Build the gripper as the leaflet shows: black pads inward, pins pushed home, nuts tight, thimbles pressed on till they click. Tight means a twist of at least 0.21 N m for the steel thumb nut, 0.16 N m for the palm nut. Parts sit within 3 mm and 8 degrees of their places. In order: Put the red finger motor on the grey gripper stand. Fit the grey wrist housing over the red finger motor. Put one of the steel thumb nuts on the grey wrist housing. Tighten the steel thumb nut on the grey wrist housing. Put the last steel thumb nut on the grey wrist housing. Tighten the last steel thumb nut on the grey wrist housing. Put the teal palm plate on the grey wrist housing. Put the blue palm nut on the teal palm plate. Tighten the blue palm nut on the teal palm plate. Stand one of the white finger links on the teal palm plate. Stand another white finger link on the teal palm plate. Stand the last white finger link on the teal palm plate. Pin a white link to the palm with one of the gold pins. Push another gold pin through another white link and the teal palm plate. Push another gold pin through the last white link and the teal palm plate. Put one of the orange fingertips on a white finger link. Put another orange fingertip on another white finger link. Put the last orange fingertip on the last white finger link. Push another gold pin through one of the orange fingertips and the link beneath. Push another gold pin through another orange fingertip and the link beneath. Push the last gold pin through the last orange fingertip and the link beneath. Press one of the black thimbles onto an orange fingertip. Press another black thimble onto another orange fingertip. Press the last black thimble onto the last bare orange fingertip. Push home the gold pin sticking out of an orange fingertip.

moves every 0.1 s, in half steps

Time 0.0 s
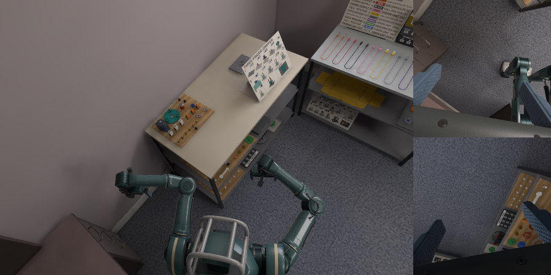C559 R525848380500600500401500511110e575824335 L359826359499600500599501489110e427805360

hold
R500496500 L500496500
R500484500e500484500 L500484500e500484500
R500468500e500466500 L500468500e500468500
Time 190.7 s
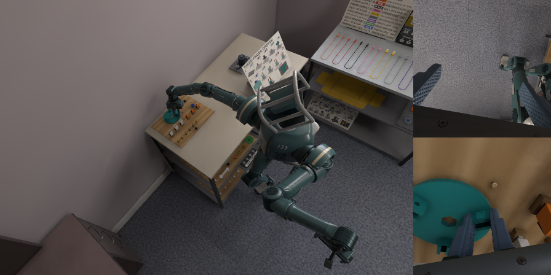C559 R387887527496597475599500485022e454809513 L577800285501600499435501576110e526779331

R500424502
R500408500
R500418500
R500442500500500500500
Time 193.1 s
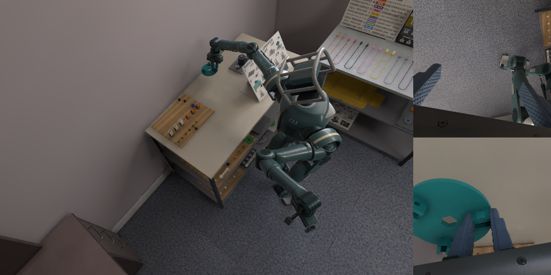C559 R459866608487597478587500452022e525801576 L554800316500600499466501594110e522779376

hold
hold
hold
hold
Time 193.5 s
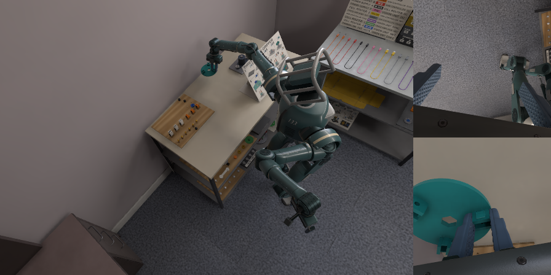C559 R459866608487597478588500452022e525801576 L554800316500600499465501594110e522779376

hold
R503496501
R511484506500508500500
R525470511502518499500
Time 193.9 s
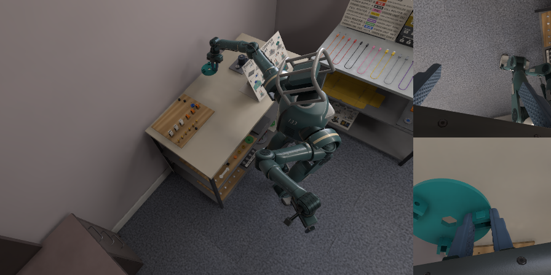C559 R460864609487597479586500448022e526801576 L554800316501600499465501594110e522779376

R548464522503534497500
R567464531503548497500
R581472537503558497500
R588478538501562497500
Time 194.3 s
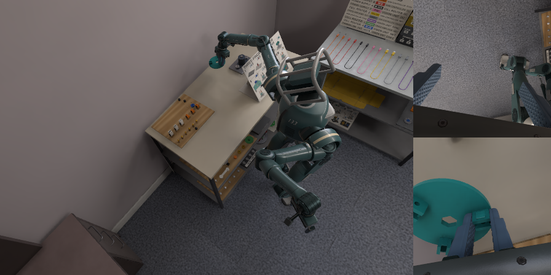C559 R473858614483598486566500425022e543794581 L554800316500600499465501594110e522779376

R592484541502562499500e594468503
R594486542500564500500e591474497
R594492542499564503500e585480494
R592498541499562503500
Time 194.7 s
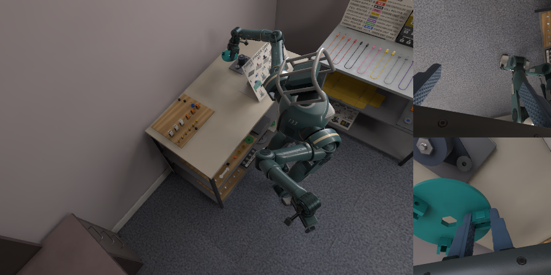C559 R493855623478597495524501403022e562788580 L554800316500600499465501594110e522779376

R586506537500558504500
R575512534498554505500
R554522526499538503500
R534526517499522503500
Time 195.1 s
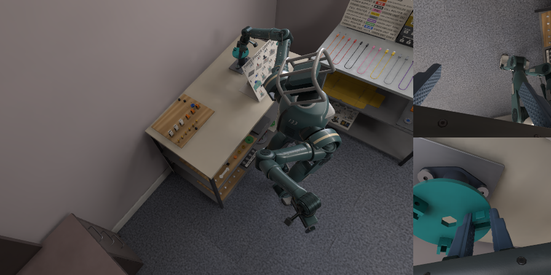C559 R509859630475597504485500401022e574785578 L554800316500600499465501594110e522779376

R514518507
R505504502
R502498499502500499500
hold
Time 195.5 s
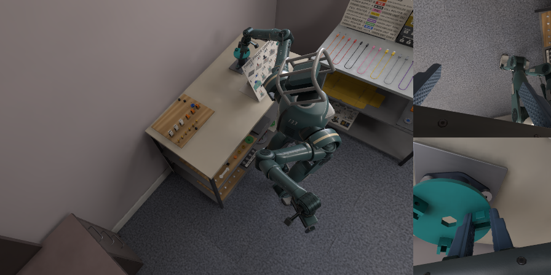C559 R510860630474596505482500402022e575785578 L554800316500600499465501594110e522779376

hold
hold
hold
R498498501
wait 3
R500502500
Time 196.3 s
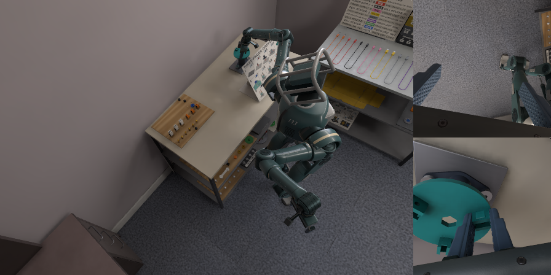C559 R510860631474596505483500402022e575785578 L554800316500600499465501594110e522779376

R499506498
R497510499
R497510499e501510502
R499510498
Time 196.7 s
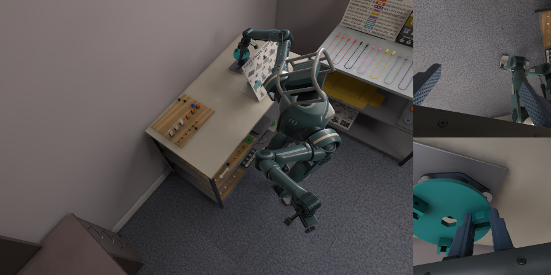C559 R510862630474596505483500402022e575786578 L554800316500600499465501594110e522779376

R499510498
R499510498
R499510498
R498510496
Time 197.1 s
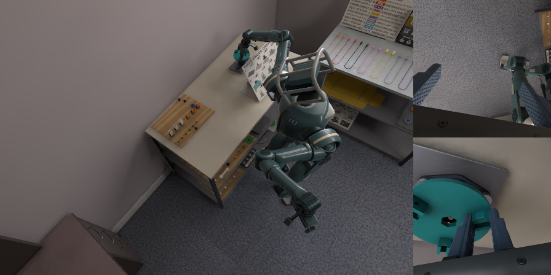C559 R510865630474596505483500402022e574787578 L554800316500600499465501594110e522779376

R499510498
R500512500
R500512500
R498510501
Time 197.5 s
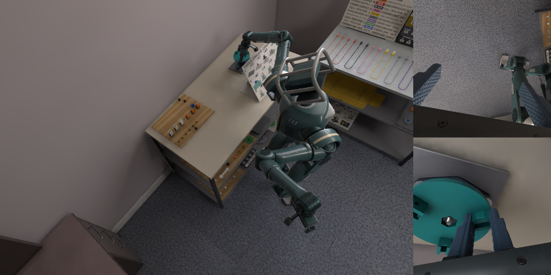C559 R510867630474596505483500402022e574788578 L554800316500600499465501594110e522779376

R500510500
hold
R500502500
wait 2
R500502500500500500515
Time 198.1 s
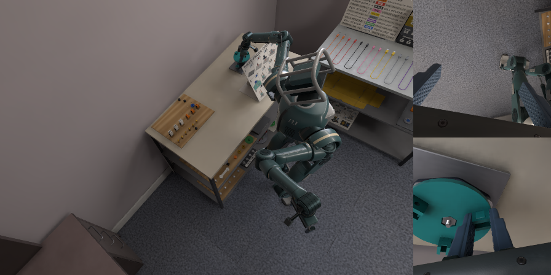C559 R510868630474596505483500402022e574789579 L554800315500600499465501594110e522779376

R500502500500500500508
hold
hold
hold
hold
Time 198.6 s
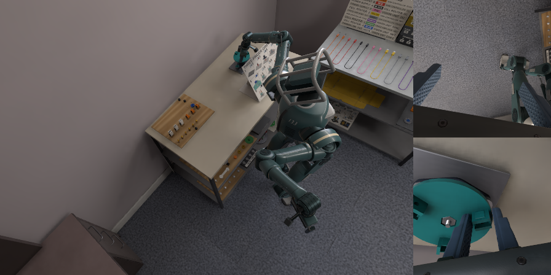C559 R510868630474596505483500402030e574789578 L554800315500600499465501594110e522779376

R504486500
R506470499
R499458503500498500500
R483456506502494499500
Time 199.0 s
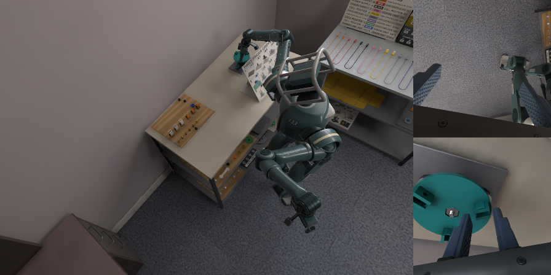C559 R510862630474596505484501401030e575786578 L554800315500600499465501594110e522779376

R449460495505482496500e469492505
R419466478508468494513e450500512
R398478457509454491500
R394490443511446490500
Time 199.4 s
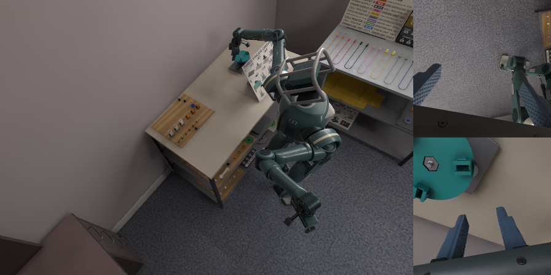C559 R492856624478597504510506401043e565785580 L554800316500600499465501594110e522779376

R392500433511442490500
R392504429511442490500
R395508425509444491500e419526502
R396512423509446491500e420536498
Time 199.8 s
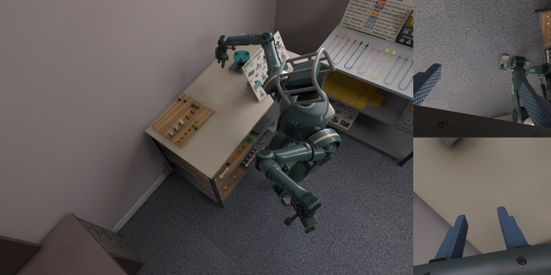C559 R469857609484599503551511415043e548788580 L554800316501600499465501594110e522779376

R396514423508446494500e415544493
R399518421507446492500
R401520420507446492500
R403524419506446493500
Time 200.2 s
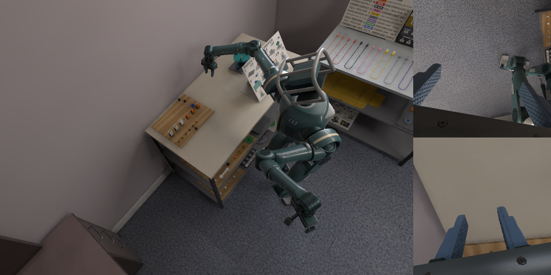C559 R447861592489599503581511442043e529798577 L554800316501600499465501594110e522779376

R404526417506446493500
R407528413505444491500
R411532413503444492500
R415536412504444494500
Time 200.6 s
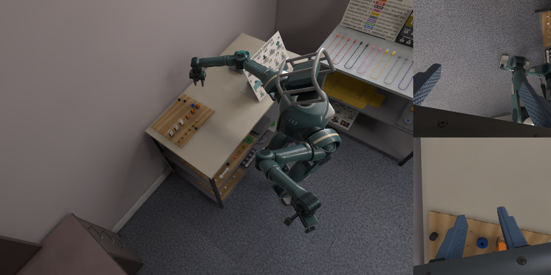C559 R428867574495600501598505480043e507809565 L554800316500600499465501594110e522779376

R422540413502444495500
R428544412501446493500
R442548419502452495500
R460552424501462497500
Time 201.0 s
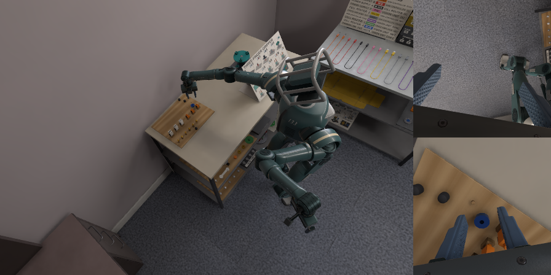C559 R415876558499600501599501514043e489814543 L554800315501600499465501594110e522779376

R480548443501476497500
R496538462502488499500
R502522481500496500500
hold
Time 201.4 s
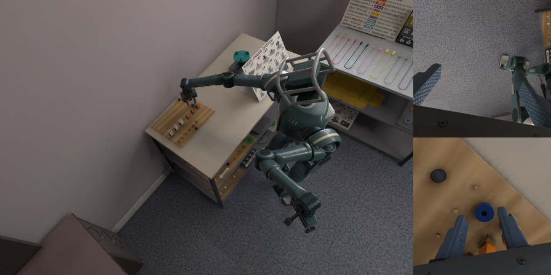C559 R413884549500600501597499526043e486817536 L554800316500600499465501594110e522779376

hold
R499500498
hold
R502510499501490502500
R504522500501478502500
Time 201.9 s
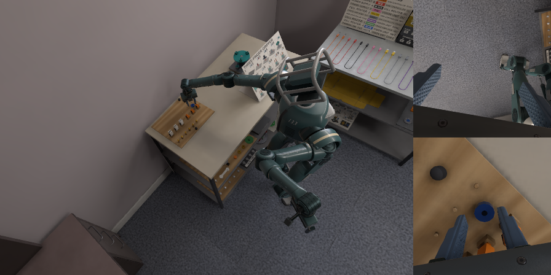C559 R413885549500600501595500531043e486817537 L554800315500600499465501594110e522779376

R504528500500480500500
R502526499
R502518499
hold
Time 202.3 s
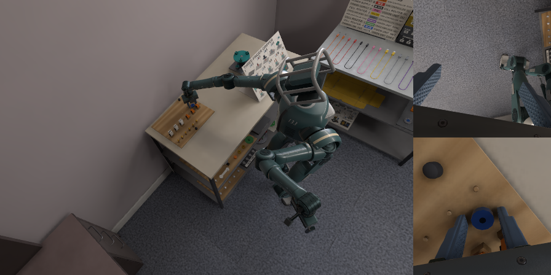C559 R414890548500600501593500537043e486820535 L554800315500600499465501594110e522779376

hold
R498500501500500500478
hold
R500500500
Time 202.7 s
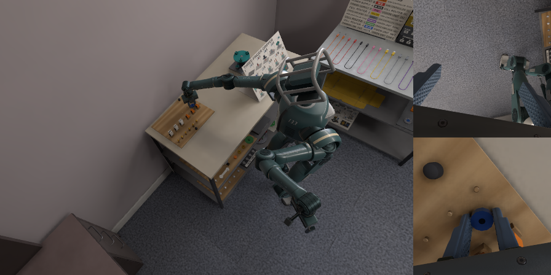C559 R414890549500600501593500537030e486820534 L554800315500600499465501594110e522779376

hold
hold
hold
R508482507500498500500
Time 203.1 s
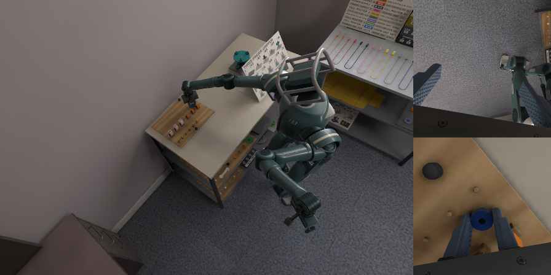C559 R414890549500600501593500537029e486820535 L554800315501600499465501594110e522779376

R518466520500492500500
R542454542500478500500
R565452560500464500500
R582454577500452500500
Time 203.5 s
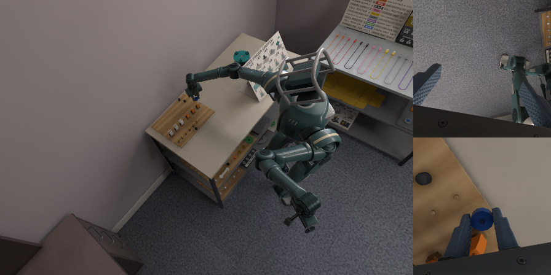C559 R422881557499600502586500550029e496816553 L554800315501600499465501594110e522779376

R589456582497444499500
R590460584497440499500
R591462586499440498500
R591464588499442498500
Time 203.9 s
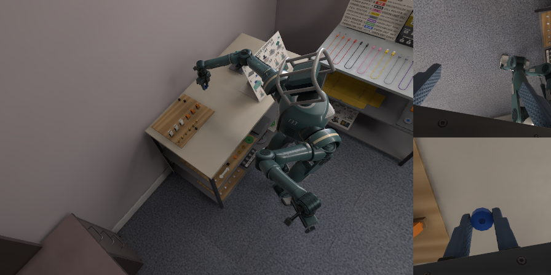C559 R443872576500600501554499584029e515807571 L554800316500600499465501594110e522779376

R591466588499444498500
R591470588500444500500
R591470586500446500500e576448526
R591470586500446500500
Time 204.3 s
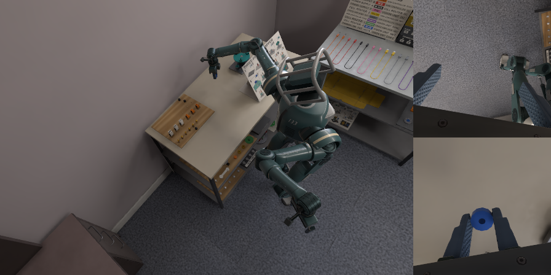C559 R460866593500600501521499598029e532795578 L554800316500600499465501594110e522779376

R591474586499444498500
R591476588499442498500
R590478589500444500500
R590480589500444500500e552484502
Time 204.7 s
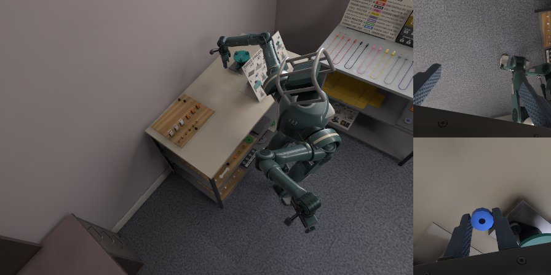C559 R482860613500600500475500597029e545787580 L554800316500600499465501594110e522779376

R592484590500442500500e547496502
R592490590500440500500e538502502
R591494588502440499500e528504503
R584504582502446499500e521516502
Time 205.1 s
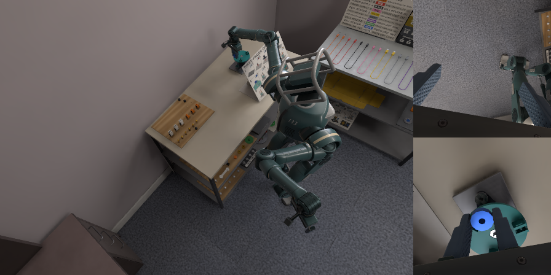C559 R502858632500600500437500578029e554787581 L554800316500600499465501594110e522779376

R576516573502454499500
R552526551500470500500
R526530528500486500500
R509520509502494499500
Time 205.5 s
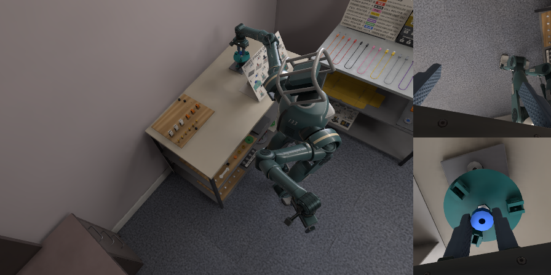C559 R512863641500600500424500565029e554792581 L554800316500600499465501594110e522779376

R502506504
hold
R500500500
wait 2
R500502500
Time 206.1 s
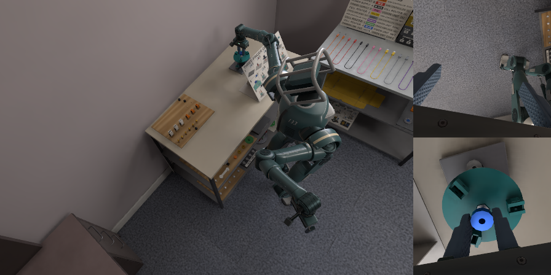C559 R512863641500600501424500565029e554792581 L554800316500600499465501594110e522779376

R501506502
R499510503
R498512501
R497512499
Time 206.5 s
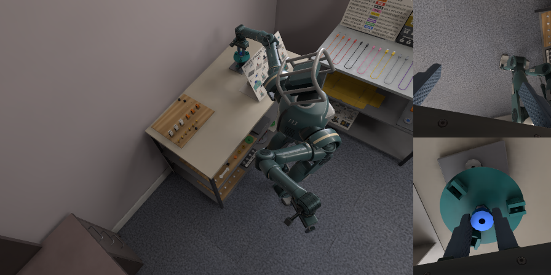C559 R512865642500600501424500565029e553793581 L554800316500600499465501594110e522779376

R500512500
R500508500
R498504501
hold
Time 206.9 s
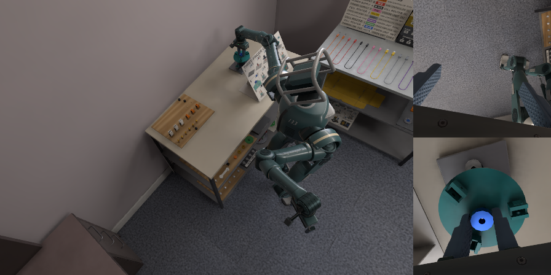C559 R512867642501600501424500565029e553794581 L554800315500600499465501594110e522779376

hold
R498504501500544500505
R498504501500590500500
R498504501500608500500
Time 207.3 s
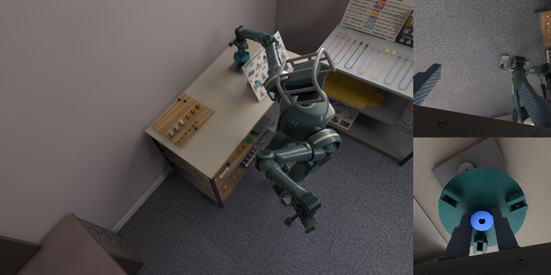C559 R512867642501600501447500585029e552793581 L554800315500600499465501594110e522779376

R498504501500610500500
R498504501500610500500e496496500
R498504501500610500500
R498504501500610500500
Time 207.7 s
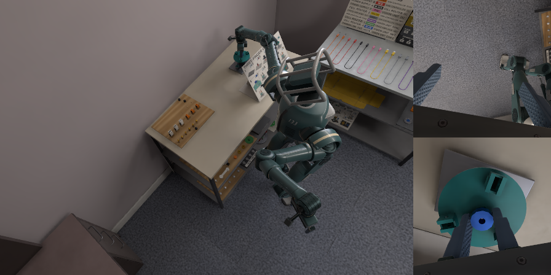C559 R512867642501600501524499597029e551792581 L554800315500600499465501594110e522779376

R498504501500610500500
R498506501500612500500
R498506501500606500500e496498500
R498506501500580500500
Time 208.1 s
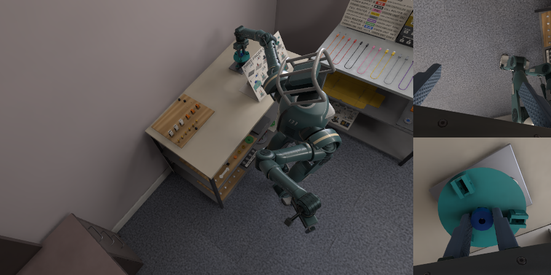C559 R512867642500600501581499559029e550790581 L554800315500600499465501594110e522779376

R500506500500554500500
R501506502500540500500
R501506502500538500500
R500506500500538500500
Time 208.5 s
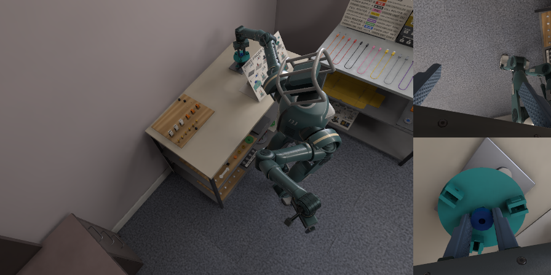C559 R512867642500600501598500520029e549789581 L554800315500600499465501594110e522779376

R500506500499542498500
R500506500499566498500
R501506502500594500500
R501506502500608500500
